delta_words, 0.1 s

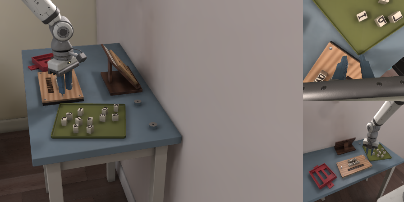R -278 663 1233, 0 100 0, -48 0 -87, 26. Base. Camera 1596, 2 49 87, 100 -5 0

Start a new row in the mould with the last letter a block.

R right 23 down 1 near 63 ccw 16
